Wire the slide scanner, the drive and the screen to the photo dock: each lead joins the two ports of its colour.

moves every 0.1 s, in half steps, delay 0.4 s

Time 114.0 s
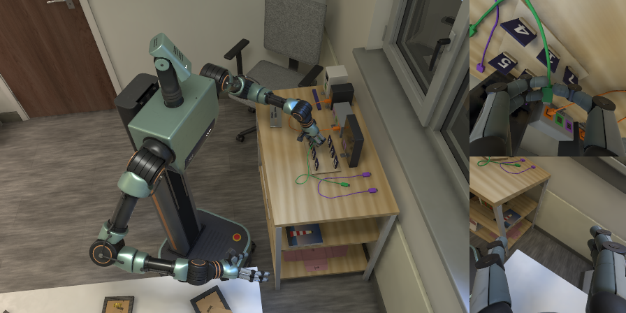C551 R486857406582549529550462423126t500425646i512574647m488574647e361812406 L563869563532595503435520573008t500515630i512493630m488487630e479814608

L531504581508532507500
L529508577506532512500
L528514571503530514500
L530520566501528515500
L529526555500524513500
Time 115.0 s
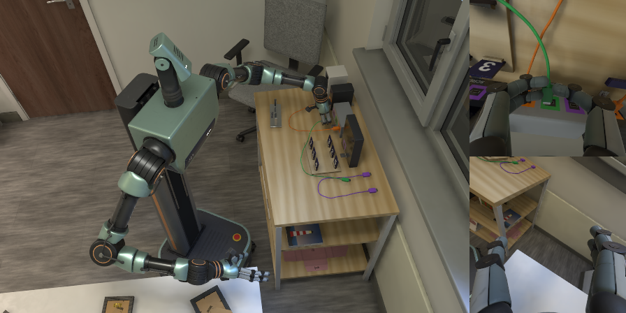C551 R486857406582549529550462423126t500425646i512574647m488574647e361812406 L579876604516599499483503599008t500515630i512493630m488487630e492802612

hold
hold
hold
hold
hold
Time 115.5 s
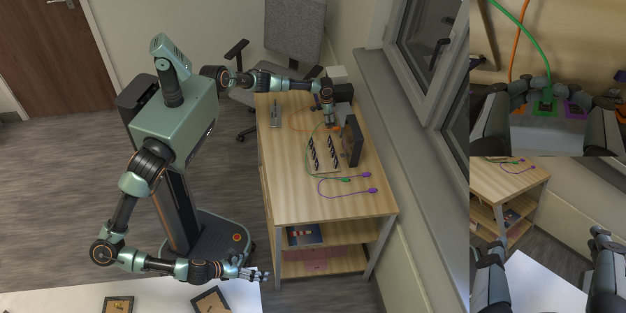C551 R486857406582549529550462423126t500425646i512574647m488574647e361812406 L584882607513599498489503599008t500515630i512493630m488487630e499806602

L500496500499502503500
L503496501498504505500
L507496501497504504500
L511498499
L511498499
L512496501t500479485i500517489m500517490
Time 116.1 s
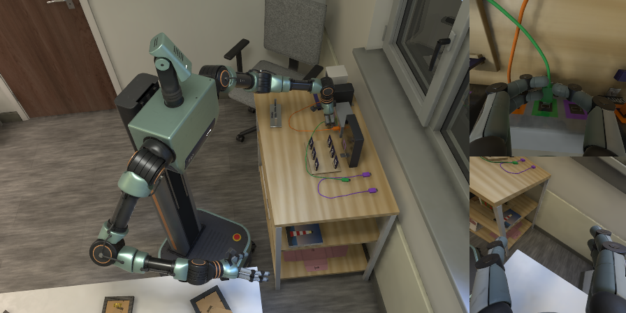C551 R486856406582549529550462423126t500425646i512574647m488574647e361812406 L585882607512599498490503599008t500515630i512493630m488487630e500806601

L514496502
L517494502
L520494503
L522496502
L516496501
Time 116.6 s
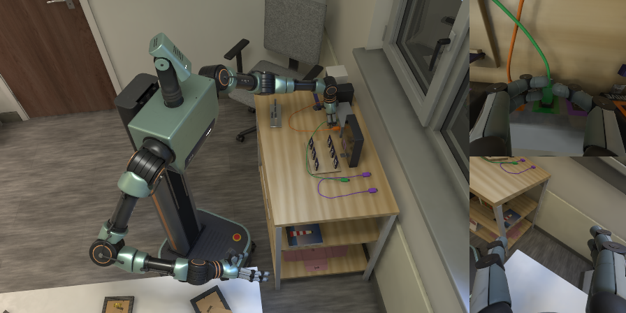C551 R485856406582549529550462423126t500425646i512574647m488574647e361812406 L587882607510599497491504599008t500515630i512493630m488487630e505805597

hold
hold
L510496502
L503496501
L498496501
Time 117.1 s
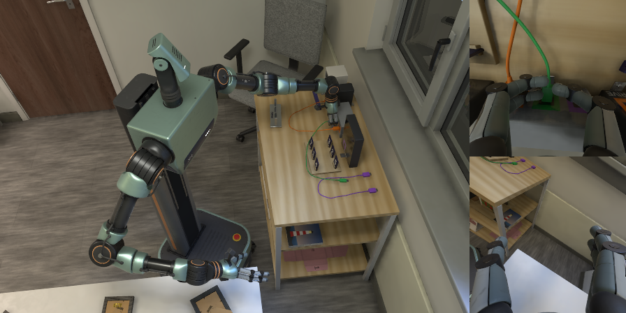C551 R485856406582549529550461423126t500425646i512574647m488574647e361812406 L589882607509600497491504600008t500515630i512493631m488486630e508804594

L493498499
L493498499
hold
hold
hold
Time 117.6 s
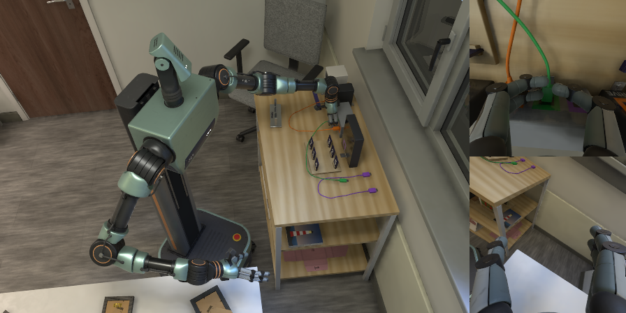C551 R486857406582549529550462423126t500425646i512574647m488574647e361812406 L588882607510599497491504600008t500515630i512493631m488486631e506805596

L497498499t500483488i500512491m500513492
Lt500495495i500499497m500503497
Lt500506500i500488500m500494500
Lt500508500i500485500m500492500
Lt500509500i500486501m500492500
L498496501t500505500i500493500
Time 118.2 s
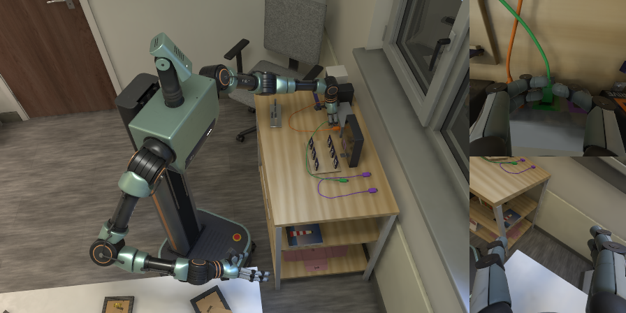C551 R486857406582549529550462423126t500425646i512574647m488574647e361812406 L588882607510599497491504600008t500515630i512493631m488487630e506805597

Lt500501500i500498500m500498500
hold
Lm500501500
hold
hold
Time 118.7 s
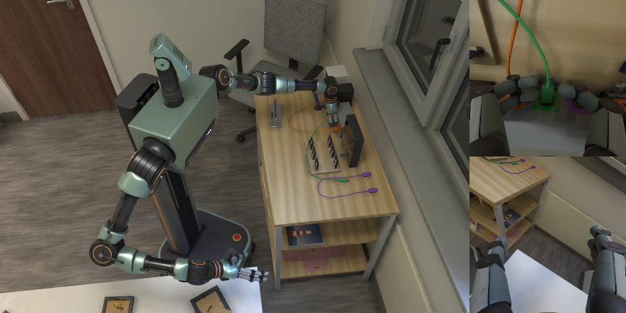C551 R486857406582549529550462423126t500425646i512574647m488574647e361812406 L588882607510599497491504600028t500523629i512478630m488478630e505805597

hold
L496490500
L492480497
L490470489
L489464474503502496500
L490464451504506491500
L490466429506508486500
L491472410508508480500
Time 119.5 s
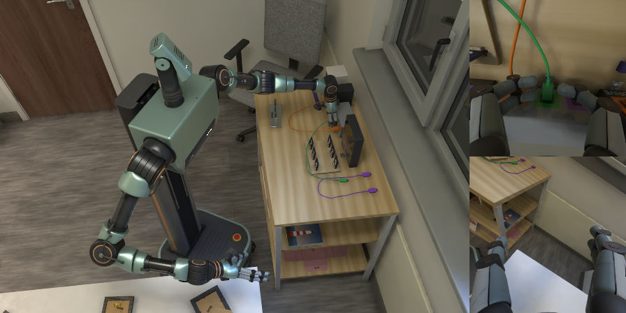C551 R486857406582549529550462423126t500425646i512574647m488574647e361812406 L587879607510599497491504600027t500523629i512478630m488478630e504805598

L495478399509510477500
L497486395507512478500
L497490395504512482500
L497494395501512488500
L499496394499514494500
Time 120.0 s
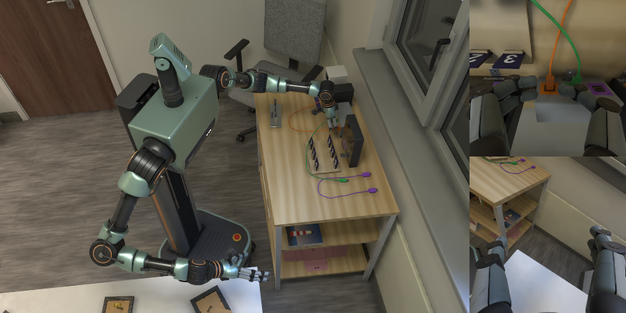C551 R486856406582549529550462423126t500425646i512574647m488574647e361812406 L586871589523597503497498600027t500523629i512478630m488478630e496807604

L499496394496514502500
L500498396496514509500
L502502400498514514500
L500506401499512521500
L501516402500512522500
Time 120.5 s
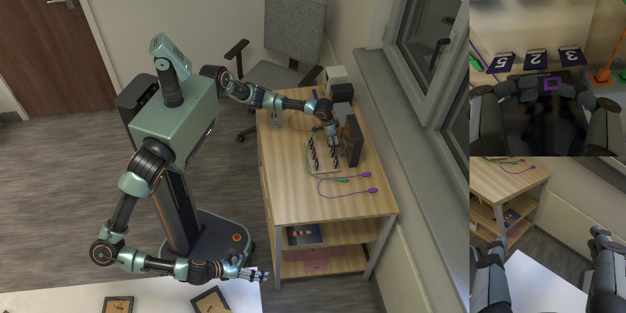C551 R486857406582549529550462423126t500425646i512574647m488574647e361812406 L586869561534594501508496600027t500523629i512478630m488478630e492819592

L501526411501512520500
L500538423501510515500
L499546442501506511500
L498546465500504504500
L499538485501502502500
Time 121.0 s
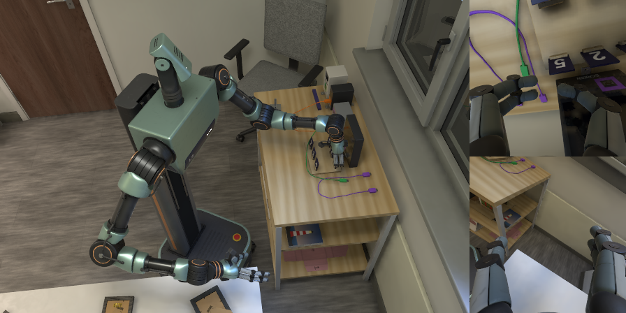C551 R486857406582549529550462423126t500425646i512574647m488574647e361812406 L587873533518598497521499598027t500523629i512478630m488478630e501823565

L498528496
L498514501
L498506501
hold
L499498503
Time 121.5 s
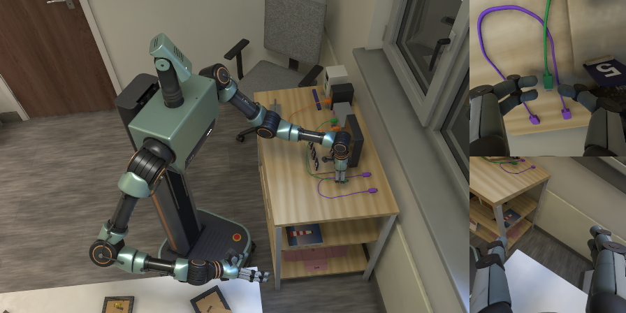C551 R486857406582549529550462423126t500425646i512574647m488574647e361812406 L587884522510599497525500597027t500523629i512478630m488478630e506820549

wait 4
L499498503
hold
hold
hold
L498504501
L498512501499502498500
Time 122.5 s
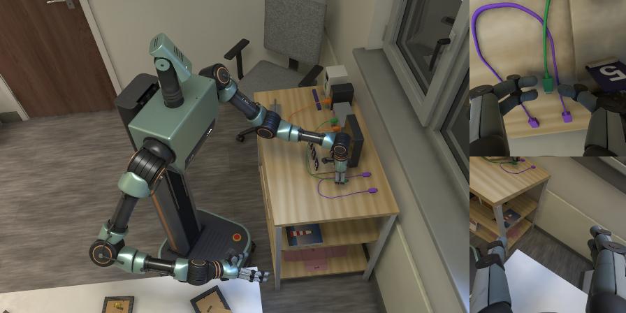C551 R486857406582549529550462423126t500425646i512574647m488574647e361812406 L587886522511599497525500597027t500523629i512478630m488478630e506820549

L498518501
L498518501
L500514500
L500508500
L497504495
L494498489
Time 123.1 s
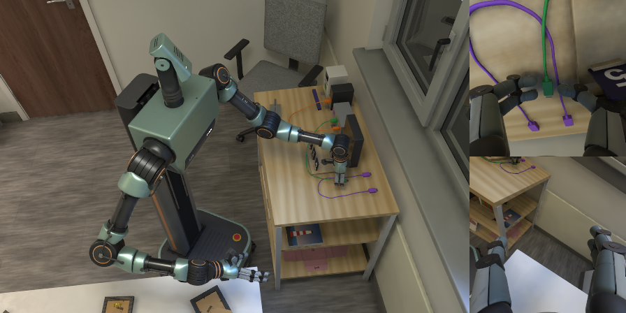C551 R486857406582549529550462423126t500425646i512574647m488574647e361812406 L587889522511599497526500597027t500523629i512478630m488478630e506820549

L492498480
L492498475
L492498477
L493498483
L496498493
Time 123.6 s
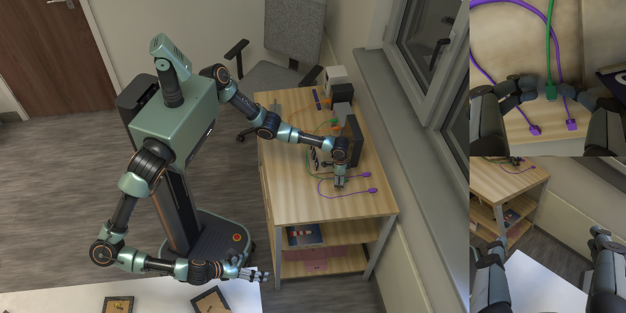C551 R486857406582549529550462423126t500425646i512574647m488574647e361812406 L587891520511599497526500597027t500523629i512478630m488478630e506820548

hold
hold
L499500507
L498502510500502500500
L498504510
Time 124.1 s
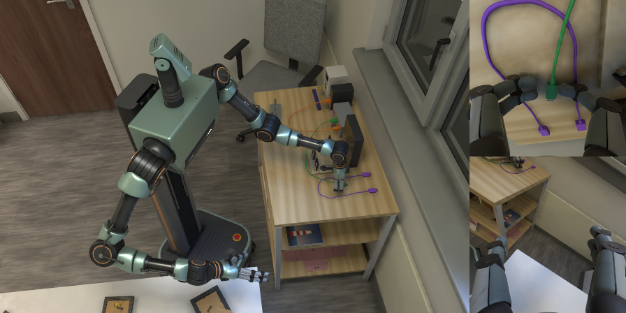C551 R486857406582549529550462423126t500425646i512574647m488574647e361812406 L585891515511599497526500597027t500523629i512478630m488478630e505820544

L498504505
L497504504
hold
hold
Li500500501
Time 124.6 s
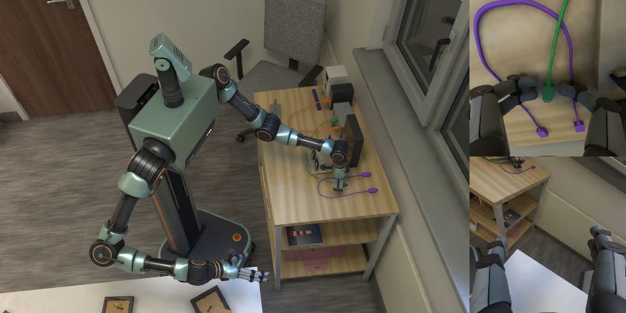C551 R486857406582549529550462423126t500425646i512574647m488574647e361812406 L585892517511599497527500596027t500523629i512478630m488478630e505820545

hold
Lt500496500i500504501m500504501
Lt500495500
Li500505500m500505500
Lt500497500i500505500m500505500
Lt500497500i500505500m500505500
Li500504501m500505500
Lt500502500i500504501m500501500
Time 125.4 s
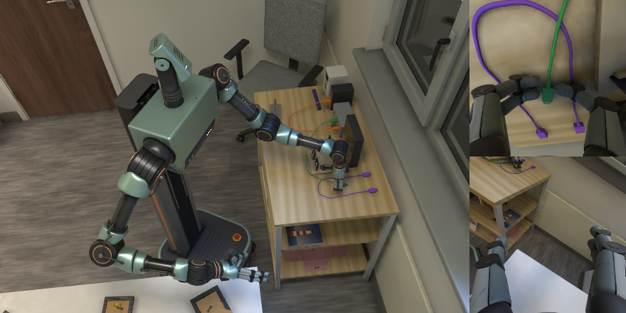C551 R486857406582549529550462423126t500425646i512574647m488574647e361812406 L585892517511599497527500596020t500519629i512481630m488481631e505820545

Li500504501
Li500505500m500499499
Li500505500
Li500505500
Li500505500
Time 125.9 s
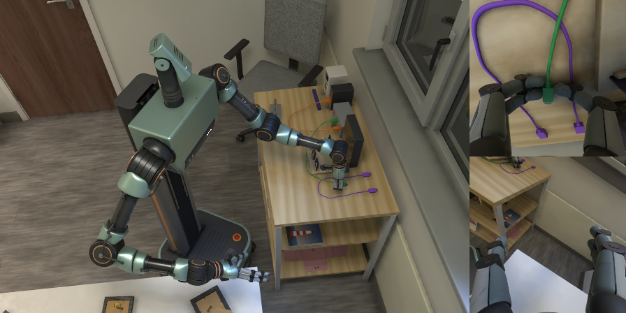C551 R486857406582549529550462423126t500425646i512574647m488574647e361812406 L585892517511599497527500596014t500518630i512488630m488486631e505820545

Lt500494498i500502499m500503499
Lt500486493i500507495m500510495
Lt500480488i500512491m500515492
Lt500480487i500514490m500517491
L500498500t500480487i500515491
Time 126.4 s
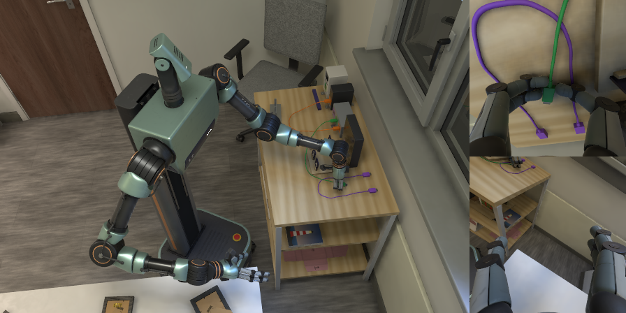C551 R486857406582549529550462423126t500425646i512574647m488574647e361812406 L585892517511599497527500596013t500519630i512494630m488485630e505820545

hold
Lm500517491
Lt500480486i500516490
hold
hold
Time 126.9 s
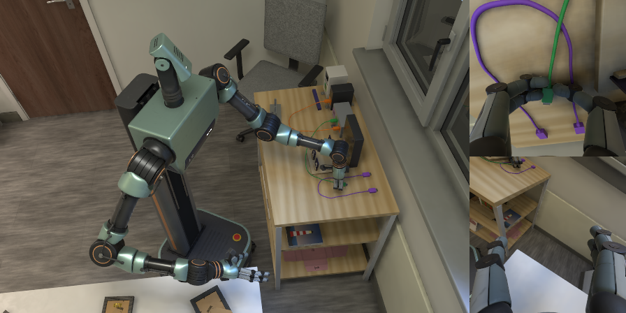C551 R486857406582549529550462423126t500425646i512574647m488574647e361812406 L585892517511599497527500596008t500515629i512494630m488487630e505820545

L499492503
L497482504
L495464507499500498500
L489448513497500495500
L478436523496498488500
L467430535496496484500
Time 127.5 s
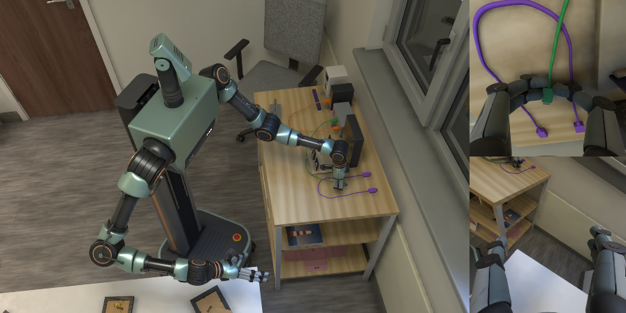C551 R486857406582549529550462423126t500425646i512574647m488574647e361812406 L585891517511599497527500596008t500515630i512494630m488487630e505820545

L456432545495494482500
L449434554495494482500
L445438555498494488500
L445438555498494492500
L453442552499494494500
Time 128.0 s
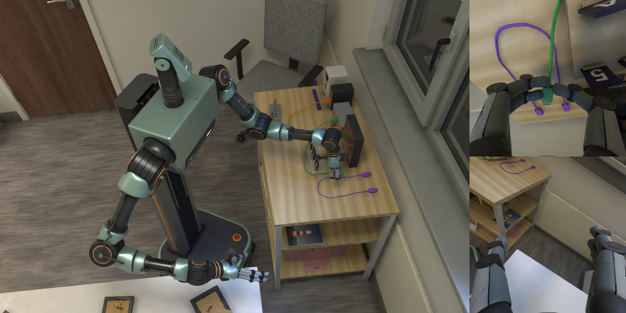C551 R486857406582549529550462423126t500425646i512574647m488574647e361812406 L580876522521598495525500597008t500515630i512494630m488487630e497827554

L458448545500494496500
L469460532500496496500
L481474519
L491486509
L497494504500500500500
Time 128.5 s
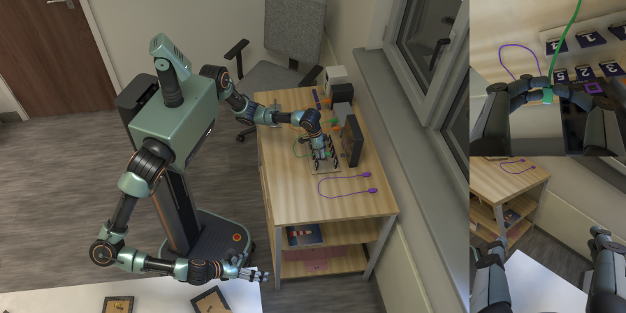C551 R486857406582549529550462423126t500425646i512574647m488574647e361812406 L566859537532595494519499598008t500515630i512494630m488487630e484829578

hold
hold
hold
B497504500
B492513500
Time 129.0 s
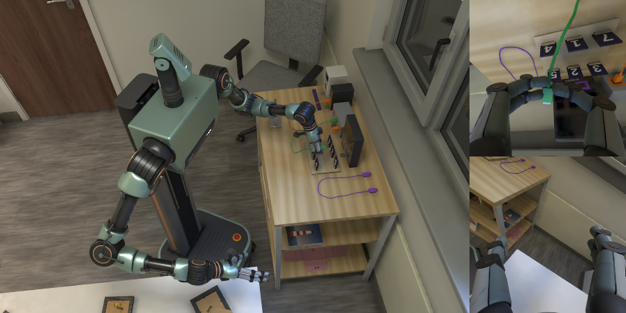C551 R486857406582549529550462423126t500425646i512574647m488574647e361812406 L563855540533594495518499598008t500515630i512494630m488487630e483826588

B486524501
B480534501
B475543501
B471550501
B468554502
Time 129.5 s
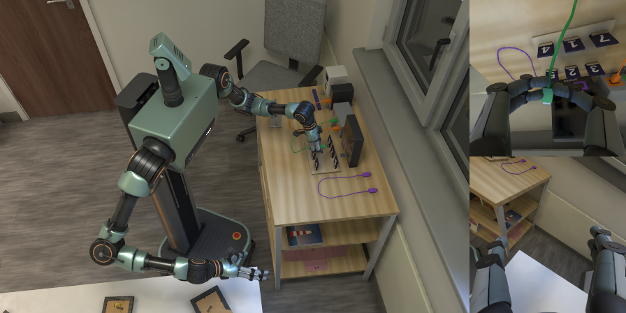C551 R485857409582549529550462422126t500425646i512574647m488574647e361812408 L562854543533594495518498598008t500515630i512494630m488487630e483826590

B468554502
B468555502
B470551501
B471548501
B475541501
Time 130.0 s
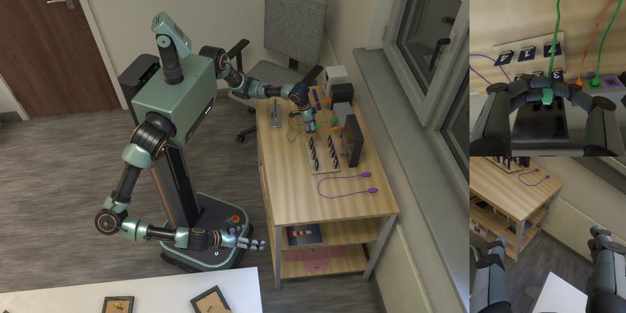C551 R484856440582549529551462423126t500425646i512574647m488574647e359812435 L560855574533594495517499598008t500515630i512494630m488487630e480826618

B481533501
B487522501
B493512501
L498498492
hold
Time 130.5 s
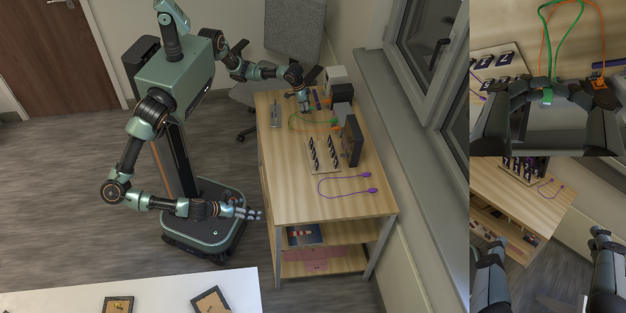C551 R482856470582549530551461423126t500425646i512574647m488574647e357812466 L557855606533594495517499599008t500515630i512494630m488487630e478826649

hold
hold
hold
L501506511
L505516518501498502500
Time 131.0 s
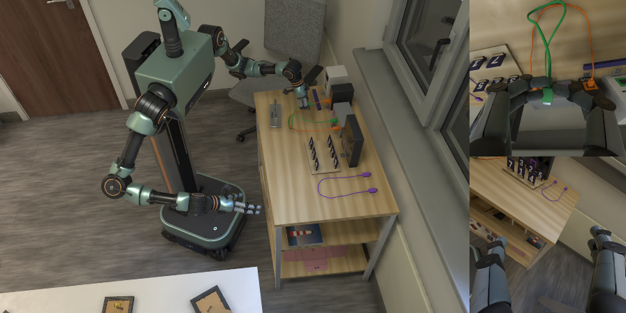C551 R481857475582549530551462423126t500425646i512574647m488574647e357812473 L557855610533594495517499599008t500515630i512494630m488487630e477826657

L510530533500494504500
L515540546500490504500
L519548562501490502500
L521550575502488499500
R498498501 L524544585504486498500
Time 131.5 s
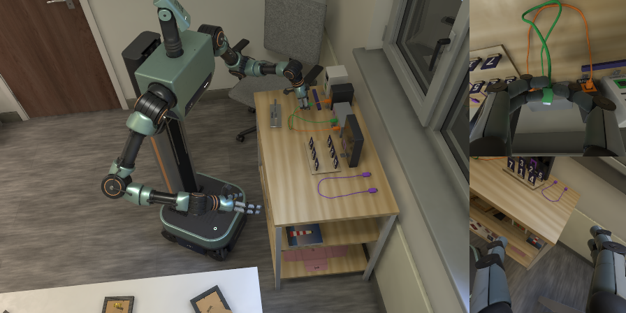C551 R481857475582549530551462423126t500425646i512574647m488574647e357812473 L558857613532595496516499599008t500515630i512494630m488487630e477826658

L525534586504488498500
L525522591503488501500
L525514591502488504500
L526512593498488510500
L527510594495490516500
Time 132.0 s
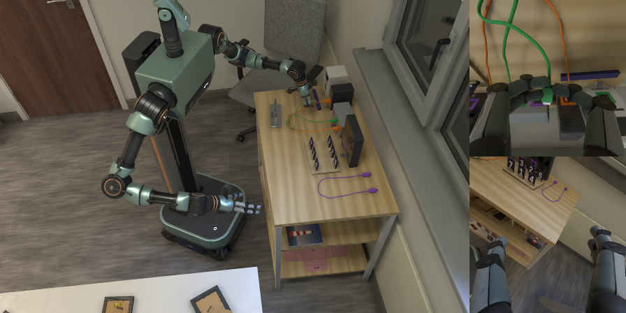C551 R481857475582549530551462423126t500425646i512574647m488574647e357812473 L564870632531595501505497600008t500515630i512494630m488487630e476819669

L528508589494492519500
L528510585492492520500
L528516567493492517500
L527520547495494512500
L523522526
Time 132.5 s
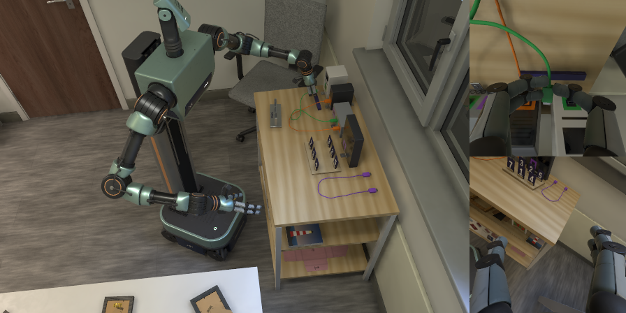C551 R481857475582549530551462423126t500425646i512574647m488574647e357812473 L571875657522598502494499600008t500515630i512494630m488487630e481808678

L517520511501500502500
L511516503
L506510499
hold
L500498500
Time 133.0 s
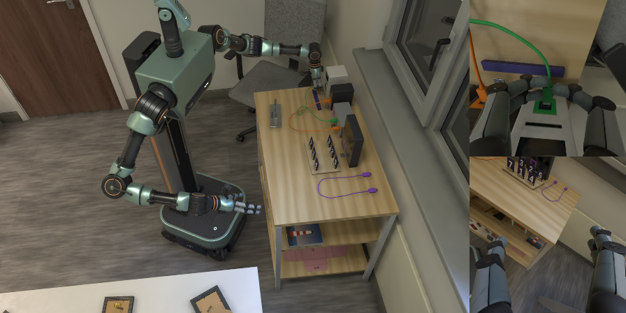C551 R482857475582549530551462423126t500425646i512574647m488574647e357812473 L578880671511599498490503599008t500515630i512494630m488487630e493807671

hold
hold
Lt500482488i500514492m500515492
Lt500484490i500512493m500513493
L497498499
L496498497
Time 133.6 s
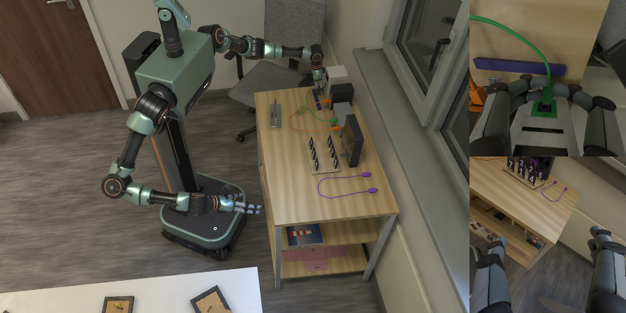C551 R481857475582549530551462423126t500425646i512574647m488574647e357812473 L580882671510599498490503599008t500515630i512494630m488487630e496808667

hold
hold
hold
L502496499498500501500
L504494498497502504500
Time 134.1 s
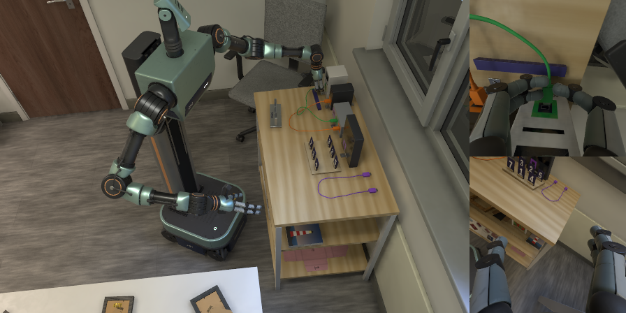C551 R481857475582549530551462423126t500425646i512574647m488574647e357812473 L579882671510599498490503599008t500515630i512494630m488487630e495808667

L506496499
L512496501
L514498502
L513498500
L513496500t500483489i500513492m500514493
L519494501t500481488i500515491m500516492
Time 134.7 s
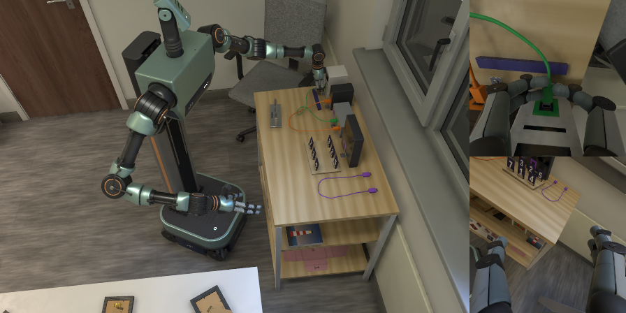C551 R481857475582549530551462423126t500425646i512574647m488574647e357812473 L581882670509600497490504599008t500515630i512494630m488487630e498807665

L522494502t500480486i500516490m500517491
L523494501t500479485i500517489m500518490
L519496501
hold
hold
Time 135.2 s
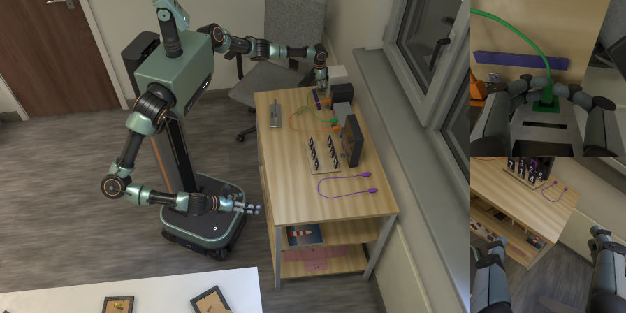C551 R481856475582549530551461423126t500425646i512574647m488574647e357812473 L583882671508600497490504599008t500515630i512493630m488487631e502806661

hold
L510496502
L504496500
L498496501
L493498499
L493498499
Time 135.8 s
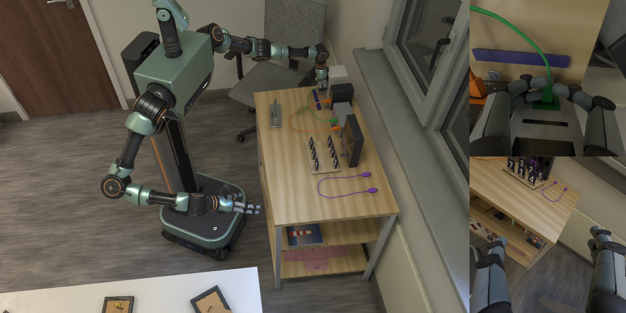C551 R481856475582549530551461423126t500425646i512574647m488574647e357812473 L584882671508600497490504599008t500515630i512493631m488487631e504805659

Lt500480486i500516490m500517490
hold
Lt500479485i500517489m500518490
hold
L496498500t500485490i500510493m500512493
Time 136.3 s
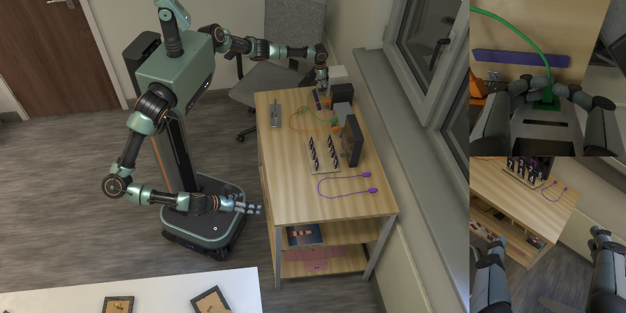C551 R482857475582549530551462423126t500425646i512574647m488574647e357812474 L584882671509600497491504599008t500515630i512494631m488487631e501806662

Lt500496497i500497498m500502498
L496498500t500505500i500488500m500494499
Lt500507500i500486500m500493499
Lt500507500i500488501m500493500
Lt500503500i500494501m500496501
L498496501i500499500m500499500
L498490501
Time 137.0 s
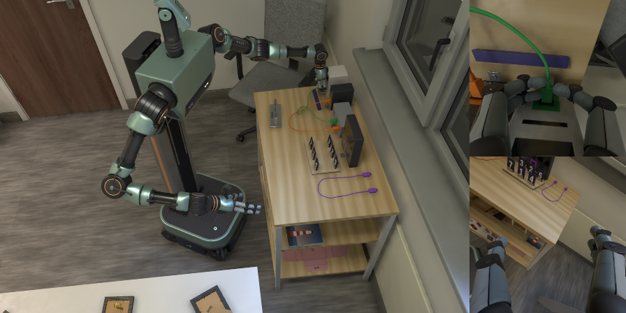C551 R481857475582549530551462423126t500425646i512574647m488574647e357812473 L584882671509600497490504599014t500517630i512488630m488484630e501806662

L494480501t500499500m500501500
L484468504499498498500
L474454507501496497500
L467442515503494494500
L465436520505494488500
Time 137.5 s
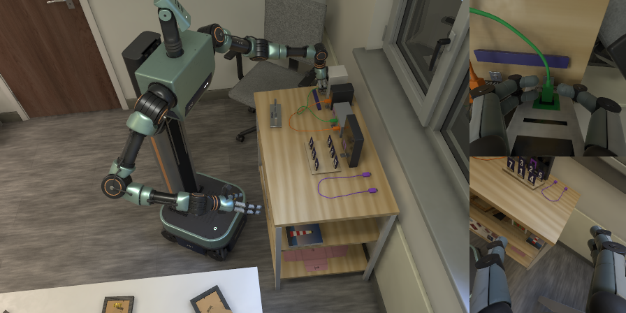C551 R481857475582549530551462423126t500425646i512574647m488574647e357812473 L583881671509600497490504599025t500522630i512480630m488479630e501806662

L480430526506492486500
L501426529508488485500
L523418526505486488500
L533414521501486493500
L530408514496486502500
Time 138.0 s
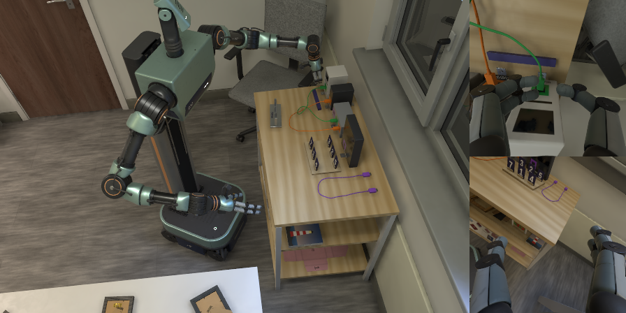C551 R481857475582549530551462423126t500425646i512574647m488574647e357812473 L576867674515599501486501599024t500521630i512480630m488480631e490801678

L515408503495488512500
L500416496492490515500
L488428490492490515500
L486450490495492512500
L487470493
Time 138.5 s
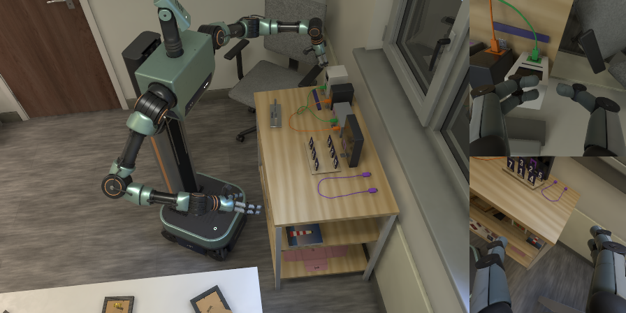C551 R482857475582549530551462423126t500425646i512574647m488574647e357812473 L583844680520598505473500596024t500521630i512480630m488480631e491789686

L491486496499498503500
hold
hold
hold
B501499497
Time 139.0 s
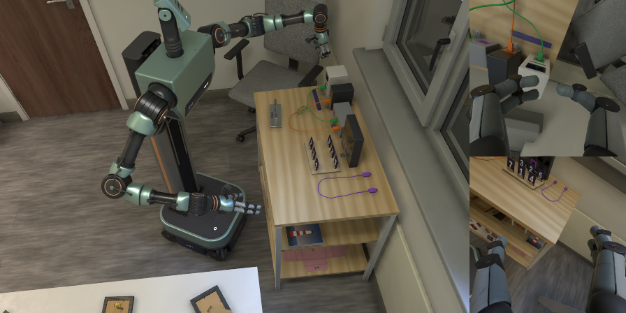C551 R481857475582549530551462423126t500425646i512574647m488574647e357812473 L581830678510600502467502594024t500521630i512480630m488480631e497786682

B505496489
B510493477
B516489465
B520486453
B524483444
B527480435
